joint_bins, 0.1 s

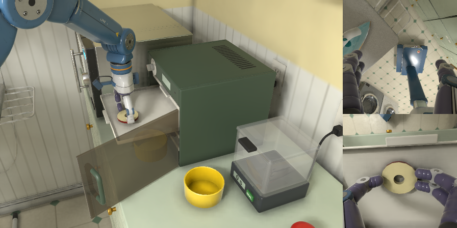R joints 139 14 85 -14 -54 -46, 590 -319 142, -2 -2 -100, 71 71 -3, 50, tips 0 -36 134, 12 31 131, -12 32 131. L joints 161 0 86 0 -73 90, 545 226 326, 0 0 -100, 0 -100 0, 126, tips 0 75 145, 12 -74 147, -12 -74 147. Torso joints 752. Camera -63 -770 657, 76 35 -55, 41 -91 -1

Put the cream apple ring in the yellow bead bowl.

130 129 128 127 126 128 70 128 129 128 128 128 128 128 128 128 128 128 128 128 128 128 255 128 128 128 128 128 128 128 128 128 128
